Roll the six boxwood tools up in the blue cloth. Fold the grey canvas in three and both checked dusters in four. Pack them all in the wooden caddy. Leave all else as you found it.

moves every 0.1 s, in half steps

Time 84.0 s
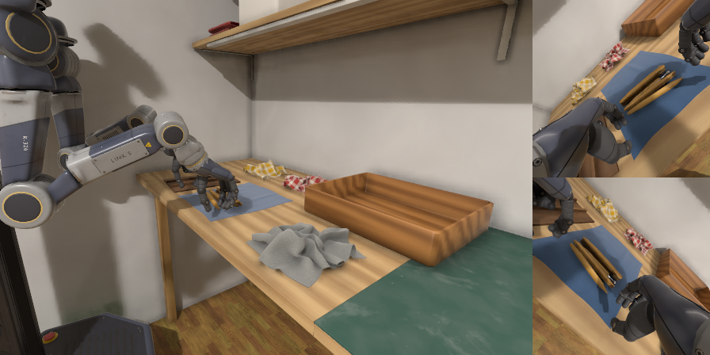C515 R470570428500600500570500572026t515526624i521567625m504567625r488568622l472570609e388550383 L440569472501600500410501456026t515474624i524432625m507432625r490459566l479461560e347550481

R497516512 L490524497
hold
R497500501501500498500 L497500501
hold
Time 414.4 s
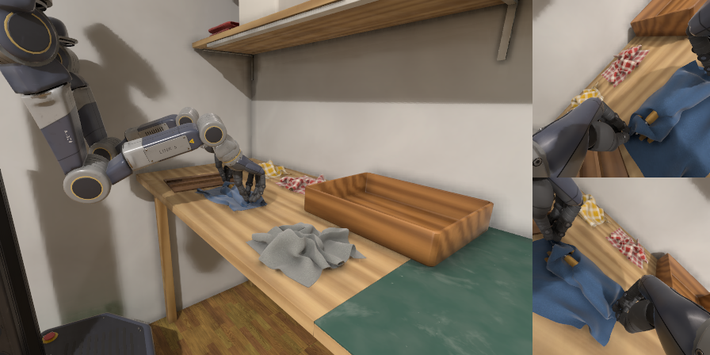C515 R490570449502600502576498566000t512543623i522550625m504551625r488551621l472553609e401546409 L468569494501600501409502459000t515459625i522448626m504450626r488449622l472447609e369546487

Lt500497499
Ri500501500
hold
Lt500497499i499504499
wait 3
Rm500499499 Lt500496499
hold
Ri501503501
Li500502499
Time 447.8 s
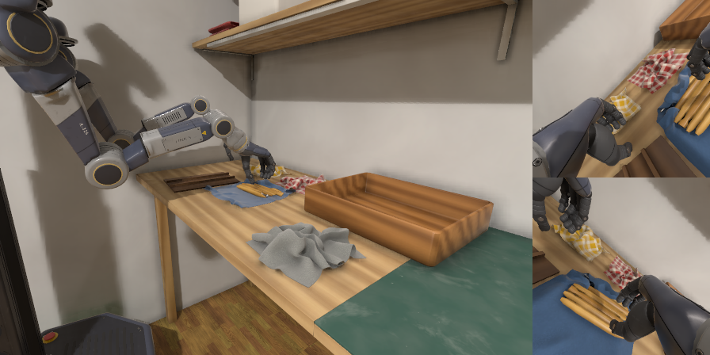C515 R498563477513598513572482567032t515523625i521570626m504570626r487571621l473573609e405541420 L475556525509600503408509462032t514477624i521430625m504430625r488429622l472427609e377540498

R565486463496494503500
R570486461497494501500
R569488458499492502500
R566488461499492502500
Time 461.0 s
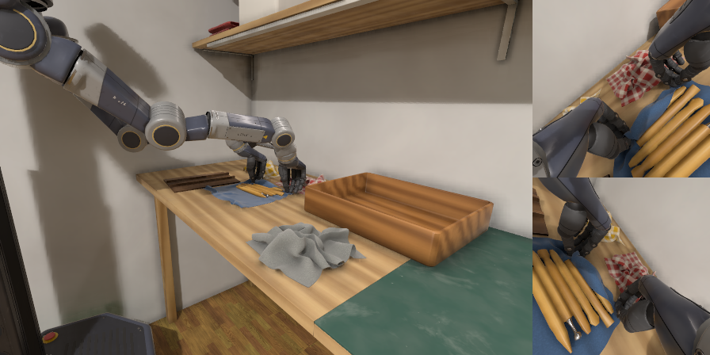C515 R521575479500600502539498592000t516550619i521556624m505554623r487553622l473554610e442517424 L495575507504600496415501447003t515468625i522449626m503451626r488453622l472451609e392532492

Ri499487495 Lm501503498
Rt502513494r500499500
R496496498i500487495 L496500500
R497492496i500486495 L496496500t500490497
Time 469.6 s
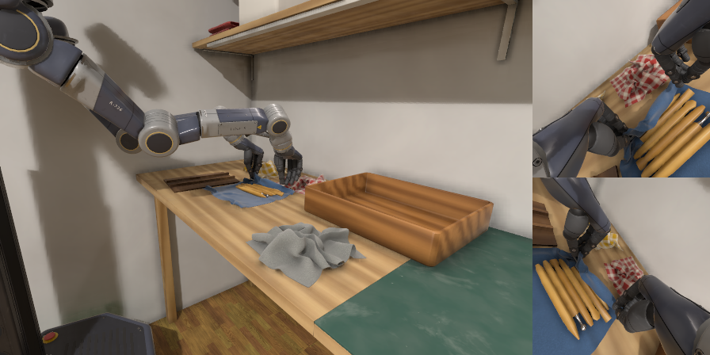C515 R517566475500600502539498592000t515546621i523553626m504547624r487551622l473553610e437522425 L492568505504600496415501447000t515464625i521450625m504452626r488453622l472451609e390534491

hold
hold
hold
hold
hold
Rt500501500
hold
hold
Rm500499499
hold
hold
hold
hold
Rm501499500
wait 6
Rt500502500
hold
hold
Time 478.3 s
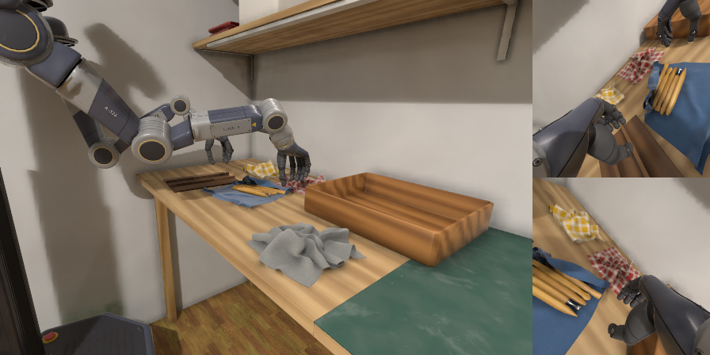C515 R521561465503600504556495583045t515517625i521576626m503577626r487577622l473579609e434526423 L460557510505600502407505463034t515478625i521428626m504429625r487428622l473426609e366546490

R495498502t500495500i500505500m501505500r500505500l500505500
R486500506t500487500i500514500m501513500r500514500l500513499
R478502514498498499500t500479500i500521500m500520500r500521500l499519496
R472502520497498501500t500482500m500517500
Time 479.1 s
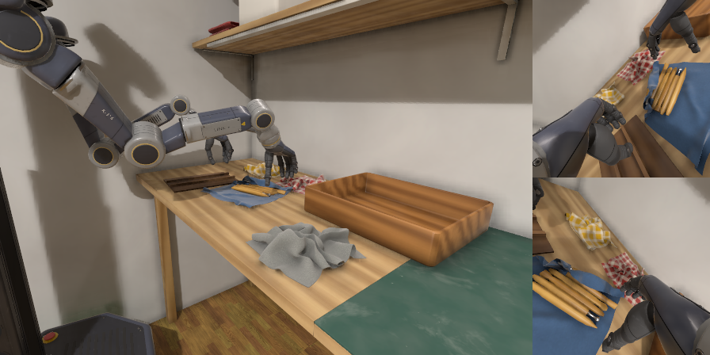C515 R512563473501600501553498585090t515494625i521599625m504599626r487600621l472599605e428529425 L460557510505600502407505463034t515478625i521428626m504429625r487428622l473426609e366546490

R465502527499498502500
R465504527499496502500
R467504526
R473504524497498501500
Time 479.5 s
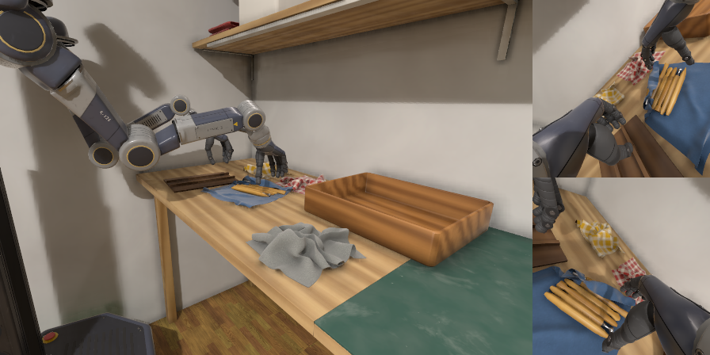C515 R503564479500600500552499586090t515494625i522599625m504599626r487600621l472599605e424531426 L460557510505600502407505463034t515478625i521428626m504429625r487428622l473426609e366546490

R478504523t500494498i500507499m500507500r500506500l500505497e488498512
R481504522
R481504520r500506500
R482506518r500502500
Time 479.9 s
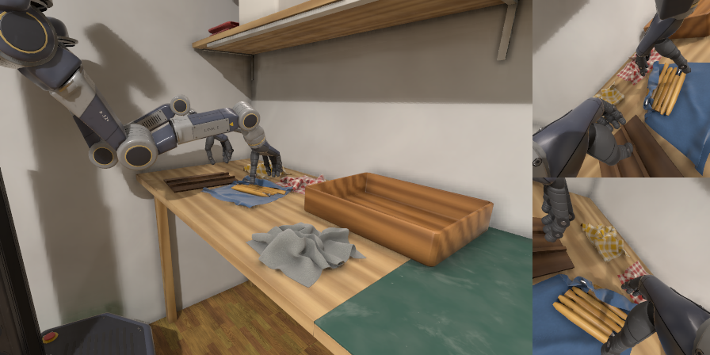C515 R499565484500600500551500586096t515488623i522606624m504606626r487607621l472602604e421531428 L460557510505600502407505463034t515478625i521428626m504429625r487428622l473426609e366546490

R485508517
R485508517
R489508514
R491510509
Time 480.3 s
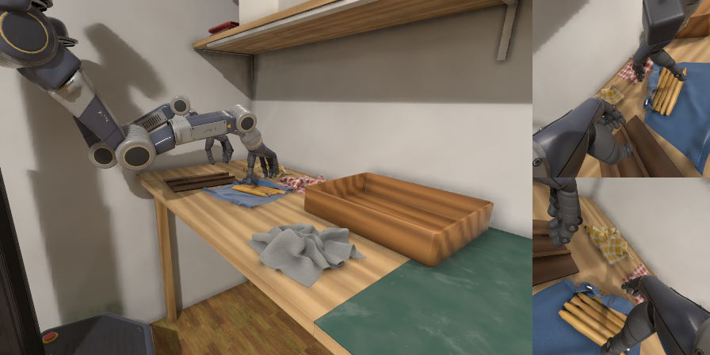C515 R497567488500600500551500586096t515488623i522606624m504606626r487607621l472602603e420531428 L460557510505600502407505463034t515478625i521428626m504429625r487428622l473426609e366546490

R494510504
R497512501
R498514499
R499516497
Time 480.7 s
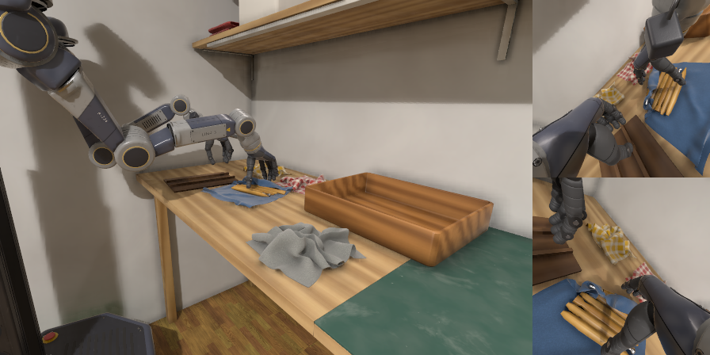C515 R496570489500600500551500586096t515488623i522606624m504606626r487607621l472602603e419532428 L460557510505600502407505463034t515478625i521428626m504429625r487428622l473426609e366546490

R499516497
R498514499
R498514499
R498510499
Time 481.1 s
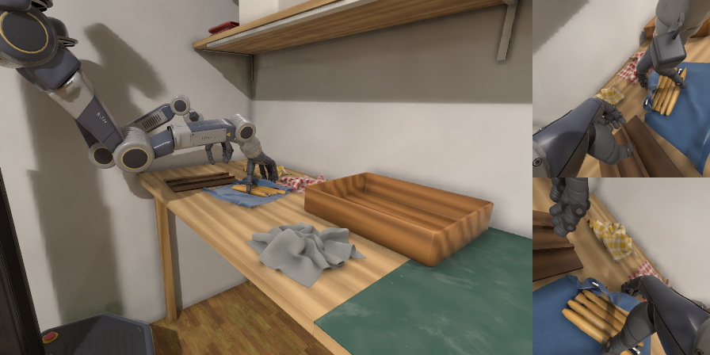C515 R496574489500600500551500586096t515488623i522606624m504606626r487607621l472603603e419532427 L460557510505600502407505463034t515478625i521428626m504429625r487428622l473426609e366546490

R499506497
hold
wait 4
R500500500
hold
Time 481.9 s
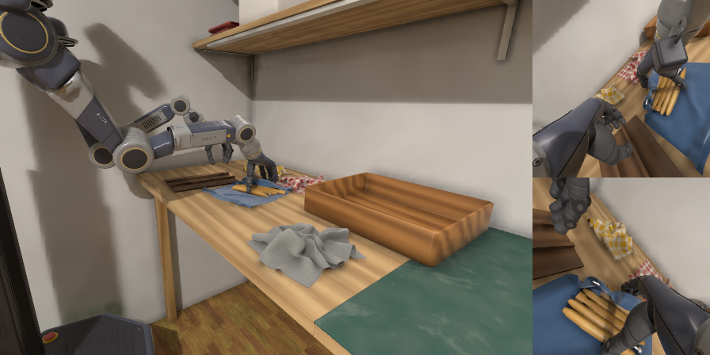C515 R497575488500600500551500586096t515488623i522606624m504606626r487607621l472603603e419533427 L460557510505600502407505463034t515478625i521428626m504429625r487428622l473426609e366546490

hold
hold
hold
hold
hold
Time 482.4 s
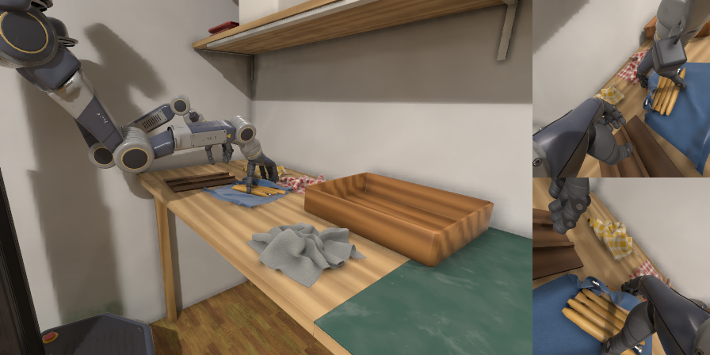C515 R497575489500600500551500586096t515488623i522606624m504606626r487607621l472603603e419532427 L460557510505600502407505463034t515478625i521428626m504429625r487428622l473426609e366546490

hold
hold
R498498495500504500500t500503501i499497501m500498500r500497500l500499500
R498498490500508500500t500506501i499496501m500496499r500495500l500497502
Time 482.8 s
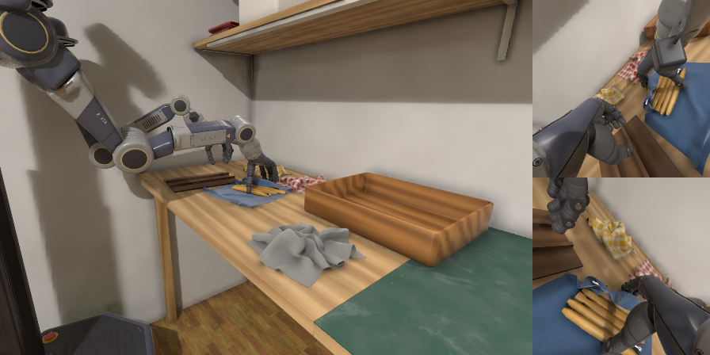C515 R497575488500600500553500585096t515489623i521604625m504605626r487605622l472601604e419533427 L460557510505600502407505463034t515478625i521428626m504429625r487428622l473426609e366546490

R496500489500508500500i500495501r500495500
R497500492500508500500t500506501i500495500m500496500r500495500l500498501
R497498492500508500500t500504501i500499500m500499500r500494500l500497502
R497498492500506500500t500509502i500497501m500498501r500494500l500496502
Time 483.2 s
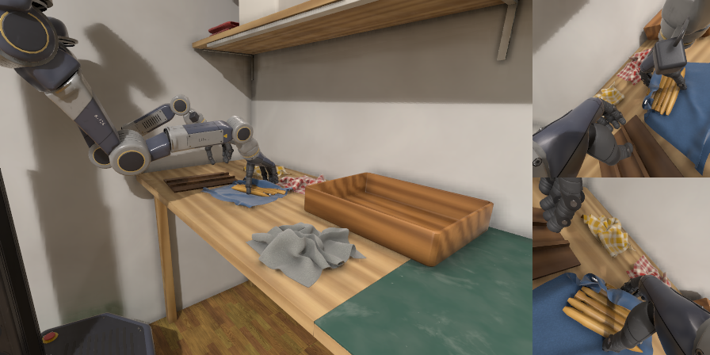C515 R496575486500600500558500581090t515496624i521600625m504601625r487598621l472598606e417534426 L460557510505600502407505463034t515478625i521428626m504429625r487428622l473426609e366546490

R497498492500504500500t500513501i500495501m500497500
R495498491500504500500t500513501i500494501m500496500
R495498491503504499500r500498500
R496498494504504497500t500508500i500496500m500497500r500496500l500498501
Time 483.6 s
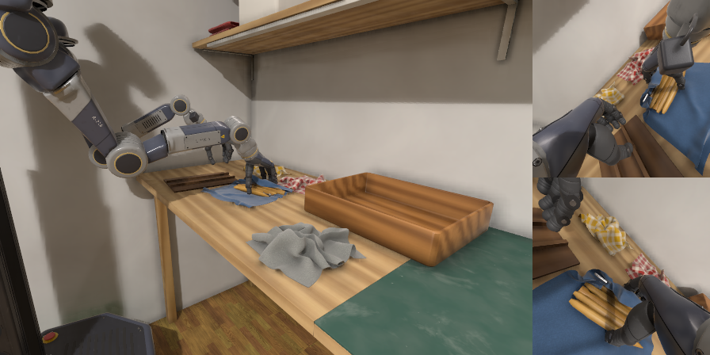C515 R496575485500600501561499580075t515506626i521595626m504597625r487596621l472596607e415535425 L460557510505600502407505463034t515478625i521428626m504429625r487428622l473426609e366546490

R497498496i500496500m500497500
R499498497t500507500i500496500m500497500r500496500l500498501
Rt500506499i500496500m500497500r500496500l500497501
Rt500492499i500501499m500497500r500500501l500501500
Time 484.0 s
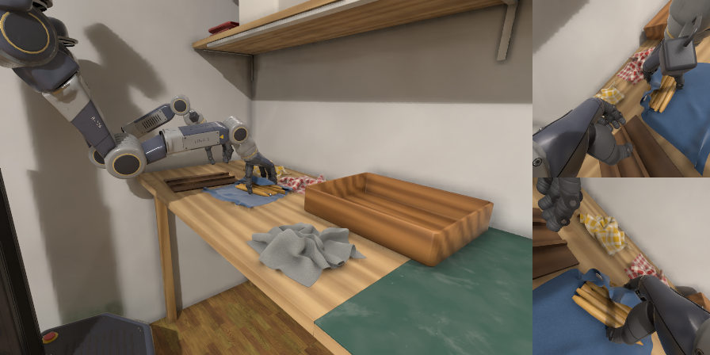C515 R496574485501600501561498579067t515511625i521591626m504594625r487592621l472593608e415536425 L460557510505600502407505463034t515478625i521428626m504429625r487428622l473426609e366546490

Rt500488499
Rt500488499r500501500
Rt500496500
Rt500501500l500501500
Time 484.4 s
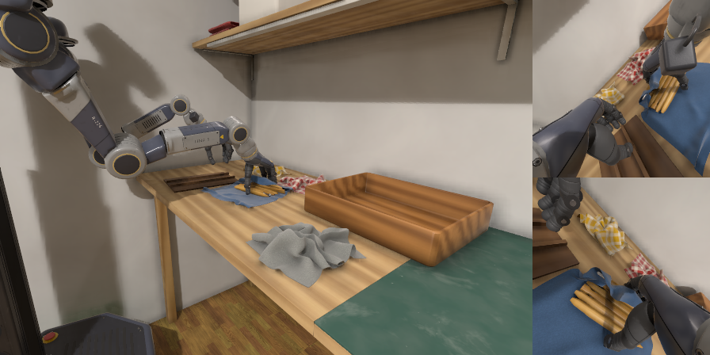C515 R496574485501600501561498579079t515499624i521593625m504593625r487593622l473593608e415536425 L460557510505600502407505463034t515478625i521428626m504429625r487428622l473426609e366546490

Rt500502500
hold
Rt500502500i500497500m500498500r500498500l500499501
R499498497504500497500t500504500m500499500r500494500l500494502
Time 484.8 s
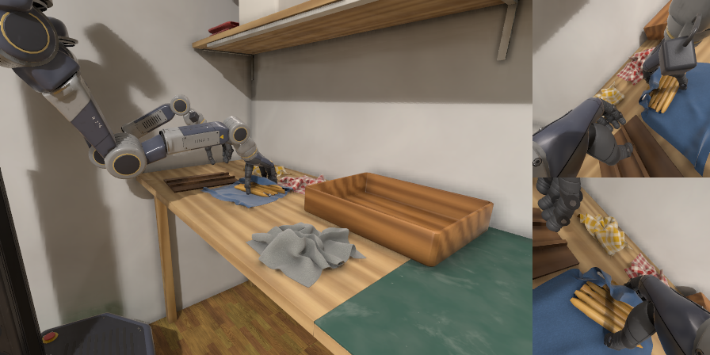C515 R496574485501600501561498579075t515502624i521591625m504592625r487592621l472594608e415536425 L460557510505600502407505463034t515478625i521428626m504429625r487428622l473426609e366546490

R497496496507502495500t500502500m500498500r500498500l500498501
R496496494508502493500t500503500i500498500r500495500l500496501
R496494494510504494500t500507500i500495500m500497500r500496500l500498500
R495496491511506492500t500512500i500493500m500496500
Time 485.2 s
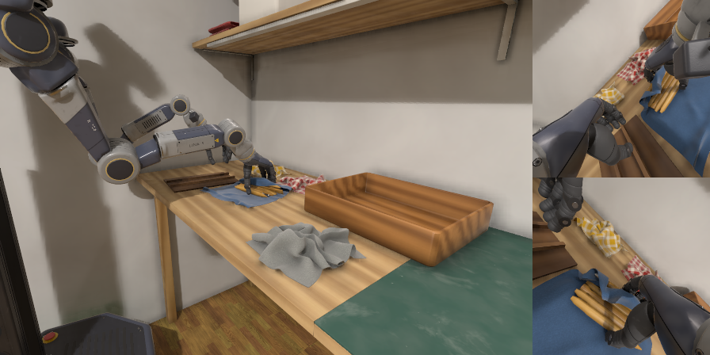C515 R496574484506600507562491578069t516505624i521588625m504590625r487587621l473588609e412538422 L460557510505600502407505463034t515478625i521428626m504429625r487428622l473426609e366546490

R495496491511504492500t500510500m500496500r500496500l500498500
R495496493508504493500t500510500i500494500m500495500r500495500l500496500
R495496493508504493500i500494500m500495500r500495500l499495500
R495498491507504495500t500508499i500493500m500494500r500495500l499495500
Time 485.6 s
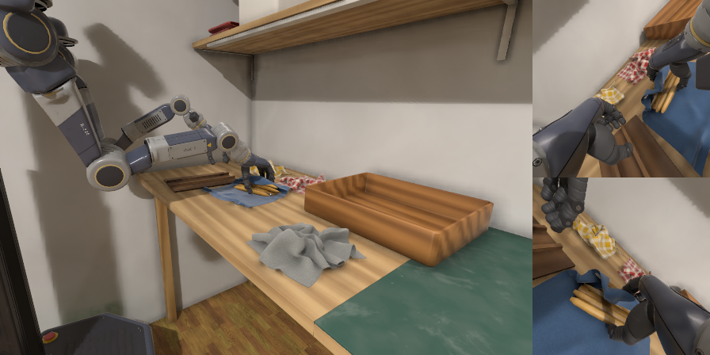C515 R495573482513598514564481574051t516517624i521580625m504584625r487581621l473582609e408542418 L460557510505600502407505463034t515478625i521428626m504429625r487428622l473426609e366546490

R495498493506504496500t500497500i500499500m500496500r500501500l500501500
R495496496504504497500t499494500i500502500r500502500
hold
Rt500497500
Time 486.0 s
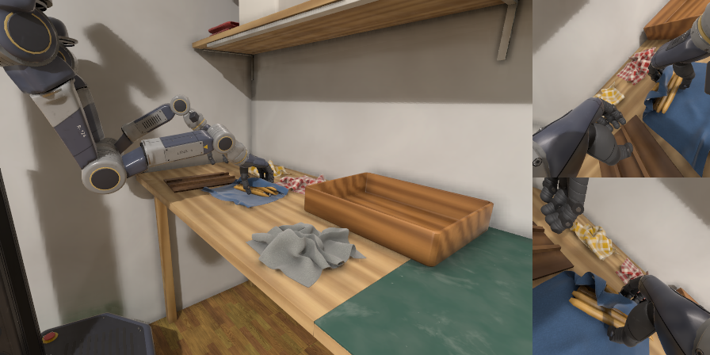C515 R495573482514598516565478573054t515512624i521581625m504581625r487582621l473584609e406543416 L460557510505600502407505463034t515478625i521428626m504429625r487428622l473426609e366546490

hold
hold
hold
hold
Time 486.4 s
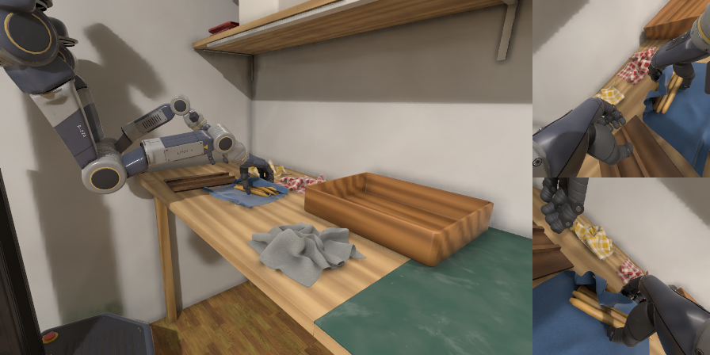C515 R495573482514598516565479573054t515512624i521581625m504581625r487582621l473584609e406543416 L460557510505600502407505463034t515478625i521428626m504429625r487428622l473426609e366546490

hold
hold
hold
hold
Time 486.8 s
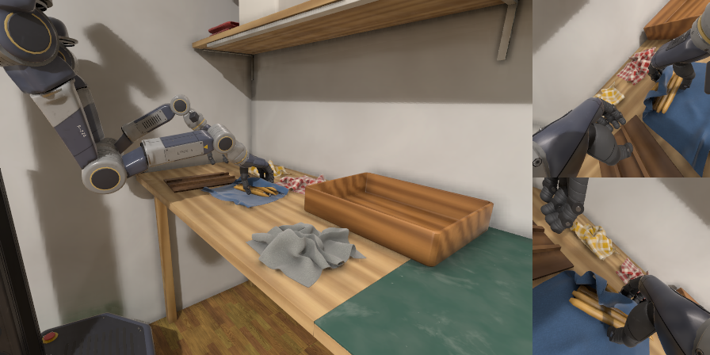C515 R495573482514598516565479573054t515512624i521581625m504581625r487582621l473584609e406543416 L460557510505600502407505463034t515478625i521428626m504429625r487428622l473426609e366546490

hold
hold
hold
hold
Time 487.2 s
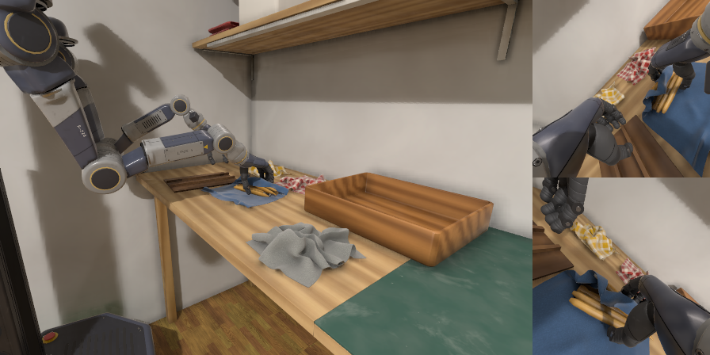C515 R495573482514598516565479573054t515512624i521581625m504581625r487582621l473584609e406543416 L460557510505600502407505463034t515478625i521428626m504429625r487428622l473426609e366546490

hold
hold
hold
hold
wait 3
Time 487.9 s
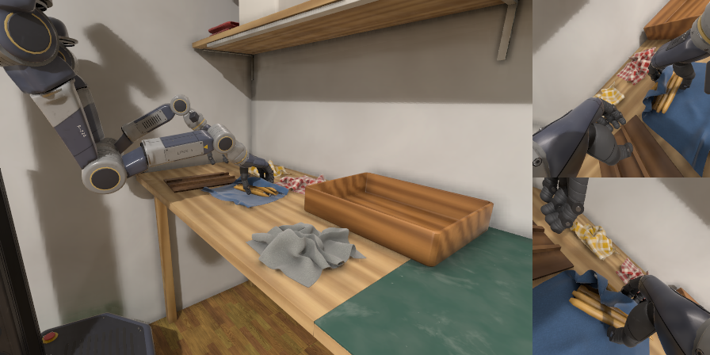C515 R495573482514598516565479573054t515512624i521581625m504581625r487582621l473584609e406543416 L460557510505600502407505463034t515478625i521428626m504429625r487428622l473426609e366546490

hold
hold
hold
hold
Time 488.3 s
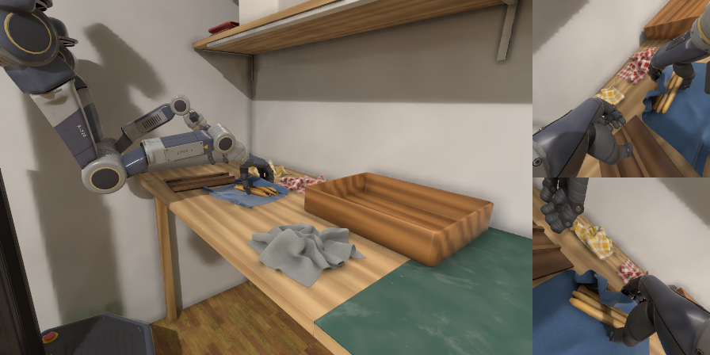C515 R495573482514598516565479573054t515512624i521581625m504581625r487582621l473584609e406543416 L460557510505600502407505463034t515478625i521428626m504429625r487428622l473426609e366546490

hold
hold
hold
hold
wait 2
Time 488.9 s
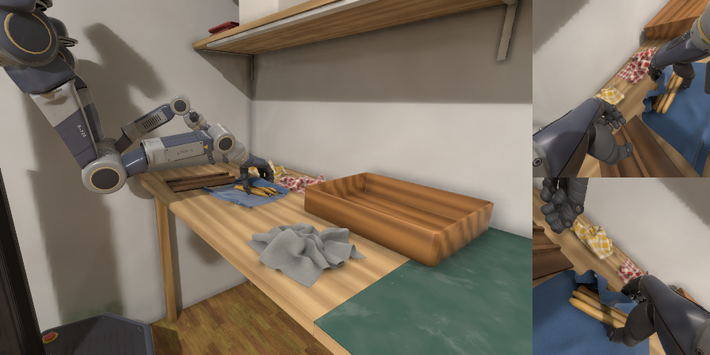C515 R495573482514598516565479573054t515512624i521581625m504581625r487582621l473584609e406543416 L460557510505600502407505463034t515478625i521428626m504429625r487428622l473426609e366546490

hold
hold
hold
hold
hold
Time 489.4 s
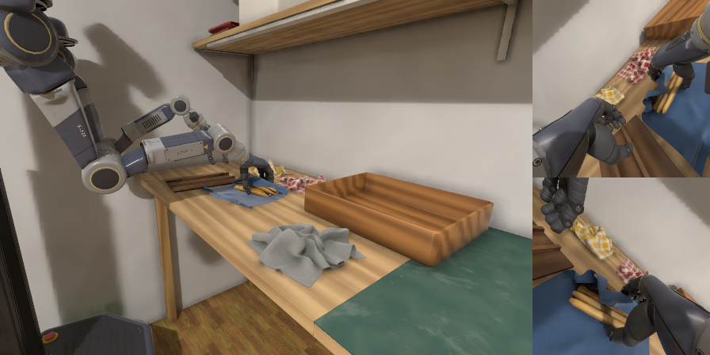C515 R495573482514598516565479573054t515512624i521581625m504581625r487582621l473584609e406543416 L460557510505600502407505463034t515478625i521428626m504429625r487428622l473426609e366546490

hold
hold
hold
hold
hold
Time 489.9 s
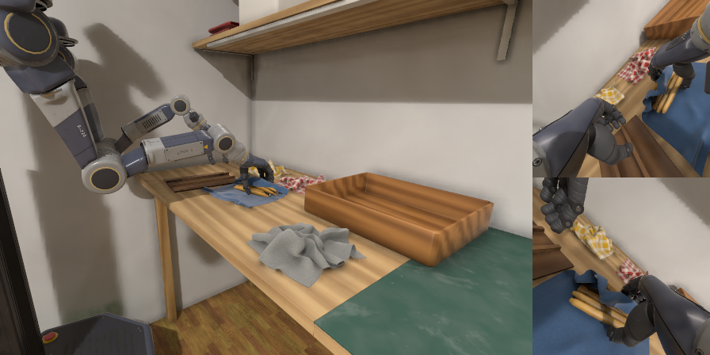C515 R495573482514598516565479573054t515512624i521581625m504581625r487582621l473584609e406543416 L460557510505600502407505463034t515478625i521428626m504429625r487428622l473426609e366546490

hold
hold
hold
hold
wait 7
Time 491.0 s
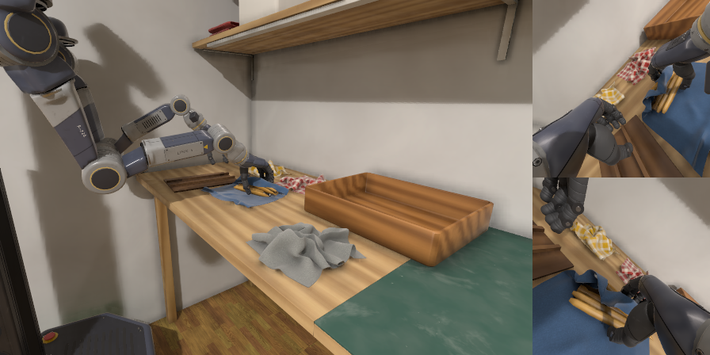C515 R495573482514598516565479573054t515512624i521581625m504581625r487582621l473584609e406543416 L460557510505600502407505463034t515478625i521428626m504429625r487428622l473426609e366546490

hold
hold
hold
hold
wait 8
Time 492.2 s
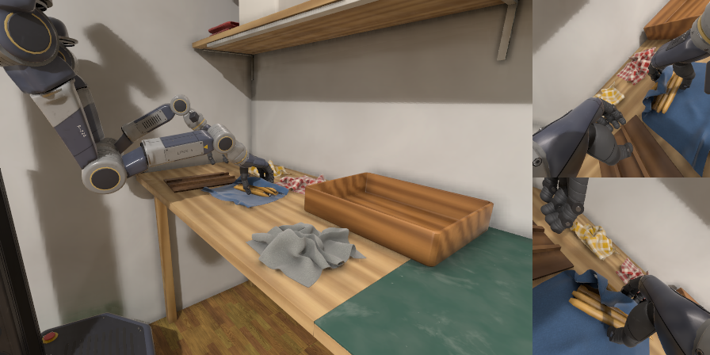C515 R495573482514598516565479573054t515512624i521581625m504581625r487582621l473584609e406543416 L460557510505600502407505463034t515478625i521428626m504429625r487428622l473426609e366546490

hold
hold
hold
hold
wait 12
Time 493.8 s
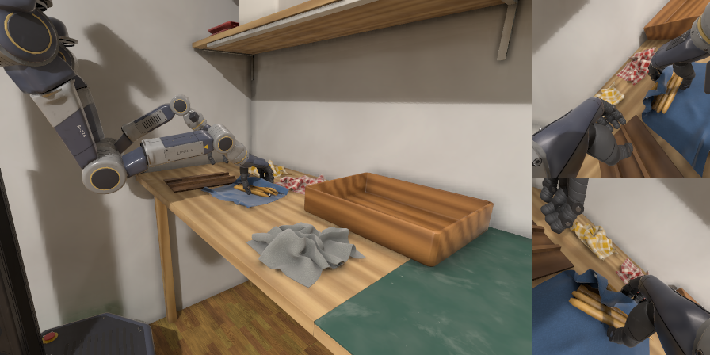C515 R495573482514598516565479573054t515512624i521581625m504581625r487582621l473584609e406543416 L460557510505600502407505463034t515478625i521428626m504429625r487428622l473426609e366546490

hold
hold
hold
hold
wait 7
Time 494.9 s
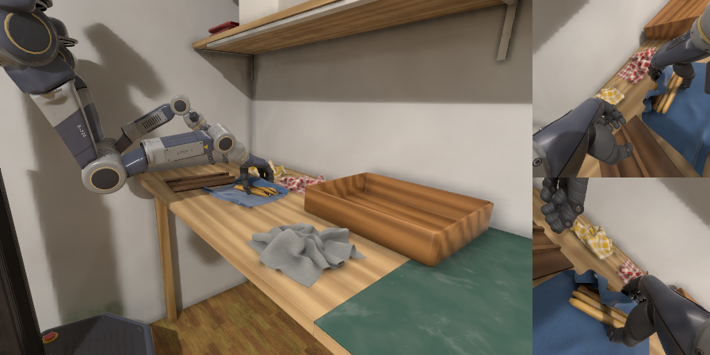C515 R495573482514598516565479573054t515512624i521581625m504581625r487582621l473584609e406543416 L460557510505600502407505463034t515478625i521428626m504429625r487428622l473426609e366546490

Rt500496500i500504500m500504500r500504500l500504500
R500496500496500503500
R500494500496500505500t500497500
R500490500496500505500t500497500i500503500m500503500r500503500l500502500
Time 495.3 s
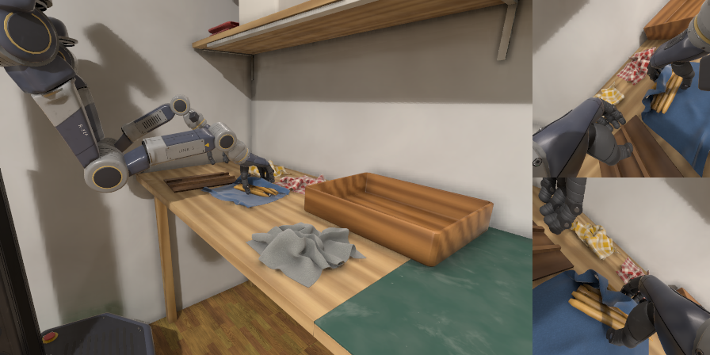C515 R495572482513598514566481573061t515509624i521585625m504585625r487585621l473588609e407542417 L460557510505600502407505463034t515478625i521428626m504429625r487428622l473426609e366546490

R503488499494500504500t500492500i500508500m500508500r500509500l500507498
R504484500493502505500t500492500i500508500m500508500r500508500
R509480500493502505500
R512478499493504505500e517478528
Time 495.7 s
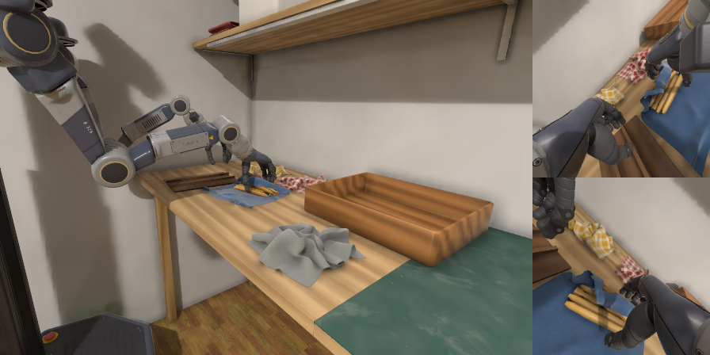C515 R496569482509599509567487573077t515501624i521593625m504593625r487593621l473593608e410540421 L460557510505600502407505463034t515478625i521428626m504429625r487428622l473426609e366546490

R512482497495504506500
R512486497495504506500t500496500i500504500m500504500r500504500l499505498
R513492495496502505500t500488499i500512499m500512500r500512500l499510495
R513498495496502503500t500488499i500512499m500512500l499510495
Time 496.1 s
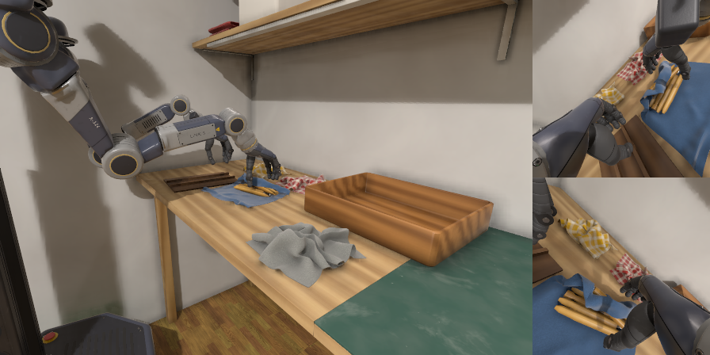C515 R499566482505600505569493572082t515498624i521596625m504595625r487596622l473596607e413536425 L460557510505600502407505463034t515478625i521428626m504429625r487428622l473426609e366546490

R517500493496502503500r500509500
R518500491496502503500r500503500
R519498489496502503500m500501500
R520500487l500502499
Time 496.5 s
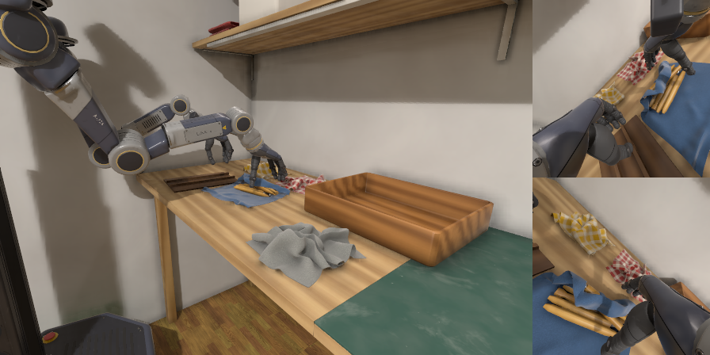C515 R503567480502600502571497571096t515488623i521606624m504606625r487607622l472603603e417533427 L460557510505600502407505463034t515478625i521428626m504429625r487428622l473426609e366546490

R520500487499502502500
R519502489499502502500
R517502488497502501500
R513500491
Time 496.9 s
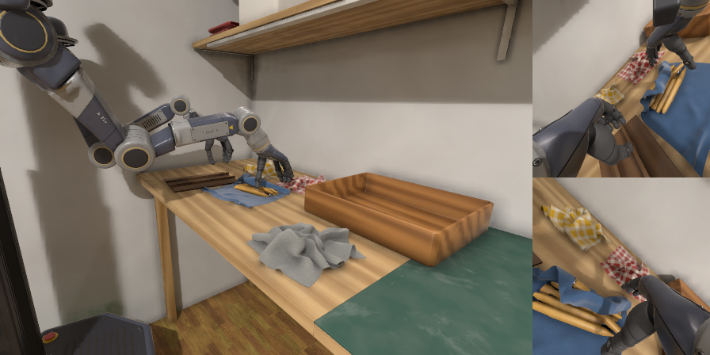C515 R507567477501600500572499570096t515488623i521606624m504606625r487607622l472605602e420531427 L460557510505600502407505463034t515478625i521428626m504429625r487428622l473426609e366546490

R511502492
R508504493
R506506496
R504508497
